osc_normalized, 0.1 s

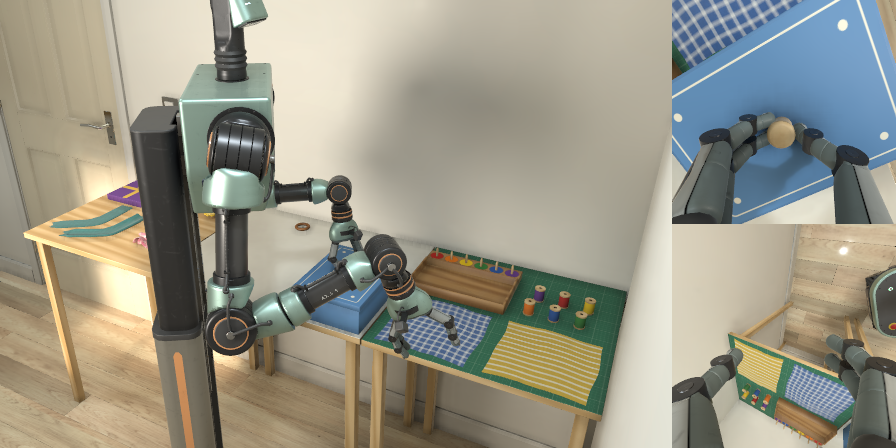R 434 -269 1029, 42 0 -91, -85 34 -40, 92, tips 0 -55 146, 12 54 147, -12 54 147. L 321 256 914, 9 -14 -99, -90 -44 -2, 18, tips 0 17 145, 12 -18 146, -12 -19 146. Base. Camera 148 -1288 1819, 8 89 -44, 100 -9 0

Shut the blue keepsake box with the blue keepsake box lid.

[0.000, 0.000, 0.000, 0.000, 0.000, 0.000, -0.46, 0.000, 0.000, 0.000, 0.000, 0.000, 0.000, 0.000, 0.000, 0.000, -0.001, -0.004, 0.000, 0.000, 0.000, 0.000, 0.95, 0.000, 0.070, 0.038, 0.000, -0.055, 0.025, 0.000, -0.061, 0.025, 0.000, 0.000, 0.000]
